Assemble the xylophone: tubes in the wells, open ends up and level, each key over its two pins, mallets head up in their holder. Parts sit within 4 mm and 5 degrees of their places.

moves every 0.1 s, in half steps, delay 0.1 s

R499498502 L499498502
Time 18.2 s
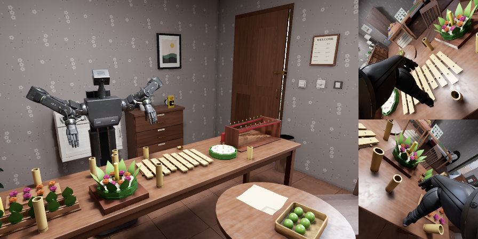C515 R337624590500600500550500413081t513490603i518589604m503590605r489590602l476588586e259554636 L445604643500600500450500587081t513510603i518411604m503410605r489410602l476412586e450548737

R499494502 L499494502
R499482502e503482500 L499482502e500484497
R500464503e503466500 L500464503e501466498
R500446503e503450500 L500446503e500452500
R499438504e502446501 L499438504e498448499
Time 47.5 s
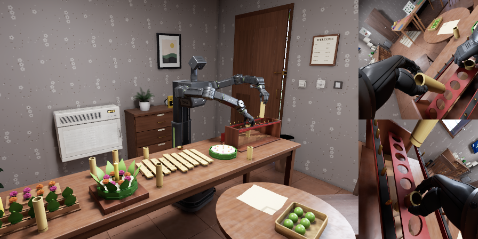C515 R645637723499600501598501481034t513514605i520561606m506560605r492536547l482535543e556565704 L679592742500600500469500595030t513483605i520441605m505440606r492464547l482465543e646549835

Rt500495500i500506500m500507500r500499501l500500501
Rt500496500r500498503l500499503
Rt500499500r500499505
Rr500499504l501499504
R497494500
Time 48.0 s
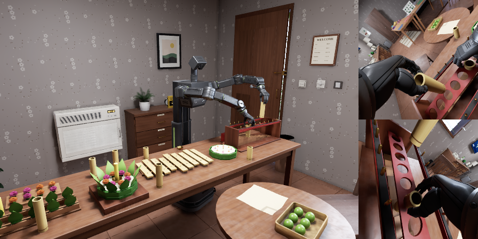C515 R645637723499600501598501481044t513510605i520567606m506567605r492534550l482534545e555565704 L679592742500600500469500595030t513483605i520441605m505440606r492464547l482465543e646549835

R497470500r500500502l500499503
R493440500l500499502 Lt499488497
R477410494500502500500r500500502
R453398487500506500500t500498500i500502500m500502500l500500501e455434473
R419420472500508500500r500500502e430434458 Lt500486497i499505499m500508497
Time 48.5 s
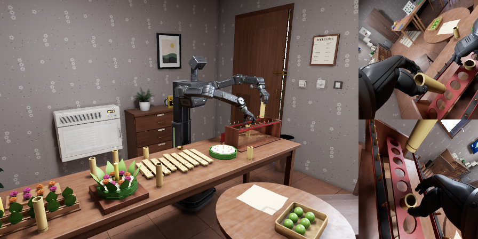C515 R645631722499600501598501481044t513511605i520567606m506568605r492534553l482533549e553561703 L679592742500600500469500595030t512483605i520441605m505440606r492464547l482465543e646549835

R389454463500512500500 Lt501483497i499506499m500510497
R372486456500514500500 Lt501482496
R366502454502514501500
R364510453500514503500e388494450 Lt501484496
R364512453500514503500e385496458 Lt501486497i499505499m500509497
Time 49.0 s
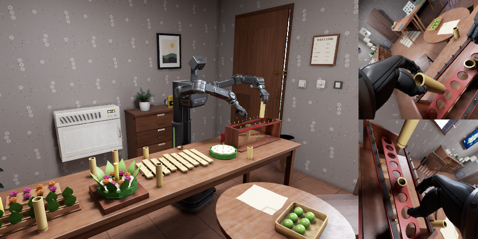C515 R626619716500600501596500473047t513510605i520569605m506569605r492534555l482533550e534551691 L679592742500600500469500595030t512483604i520441605m505440606r492464547l482465543e646550835

R365512456499514502500e381502465 Lt501487497m500508497
R365512456500514503500e373510472 Li499504499
R363514455500514503500e367516480 Lt501488497
R363514455500514503500e365522490 Lt501487497
R365514456502514501500e354538499 Lt501484497i500506499m500509497
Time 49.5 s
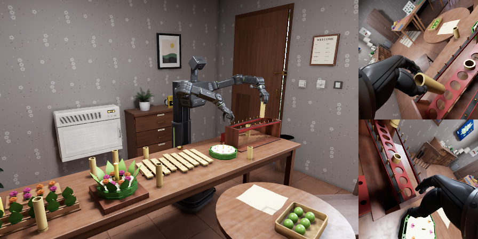C515 R597621705500600501593500463047t513509605i520569605m506569605r492534555l482533550e507552683 L679592742500600500469500595030t512483604i519441605m505440605r492464547l482465543e646550835

R365512456500514500500e349554513 Lt501481496i500507499m500511497
R365512456499514502500e341566527 Lt501480495i499508498m500511496
R363514455500516503500e346570545 Lt501481495i499507498
R363514455500516503500 Lt501484496i499506498m500510497
R366512454500514503500 Lt501485497i499505499m500509497
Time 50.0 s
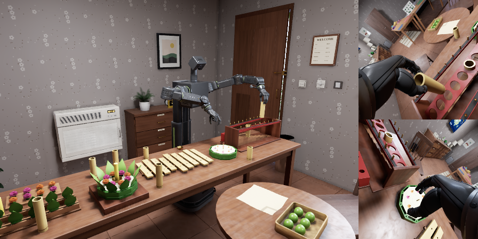C515 R565624693500600501588500453047t513509605i520569605m506569605r492534555l482533550e472563686 L679592742500600500469500595029t512483604i520442605m506440605r492464547l482465543e646550835

R365512456499514502500
R366512454499514502500
R365514456499514502500e394564619
R365514456500514503500 Lm499509497
R365512456500516503500
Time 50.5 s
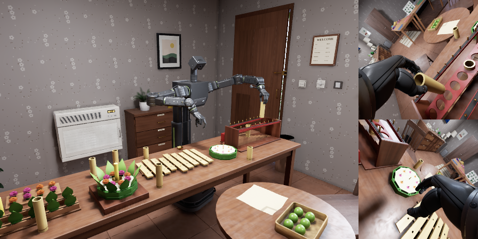C515 R536627683500600501582500443047t513509605i520569605m506569605r492534555l482533550e442577707 L679592742500600500469500595030t513483604i519441605m506440605r492464547l482465543e646550834

R366512454499516502500
R366512454499516502500e457522599
R366512454499514502500e467518589
R365512456499514502500e477516577
R365512456499514502500e484510564
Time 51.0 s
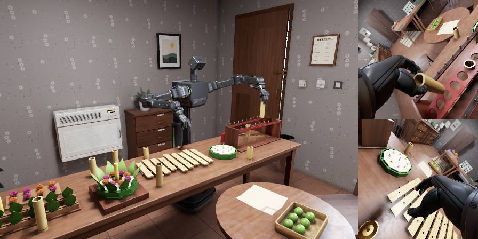C515 R507629672500600501576500435047t513509605i520569605m506569605r492534555l482533550e429584731 L679592742500600500469500595030t513483604i519441605m505440605r492464547l482465543e646550834

R366510457500514500500e489504551
R367510455500516500500e492504539
R367510455499516502500e495504528
R367510455499516502500e498508516
R367510455499514502500e501508506
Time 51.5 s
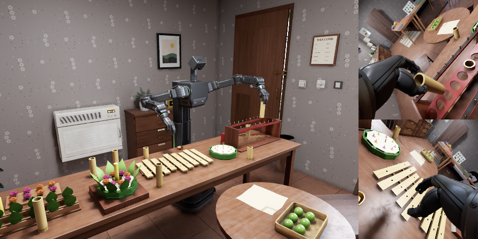C515 R478632662501600501568500427047t513509605i520569605m506569605r492534555l482533550e426586743 L679592742500600500469500595030t513483604i519441605m505440605r492464547l482465543e646550834

R367510455499514502500e502508497
R367510455499514502500e505508486
R369514457499514502500e506506477
R381534460499514502500e510514468
R399556466500512503500e514520463
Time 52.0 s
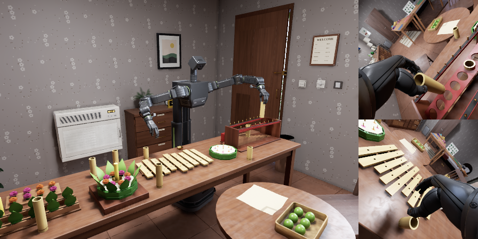C515 R449635651501600501560500420047t513509605i520569605m506569605r492534555l482533550e427588742 L679592742501600500469500595030t513483604i519441605m505440605r492464547l482465543e646550834

R435570478
R468570490
R490548497
R499522502
hold
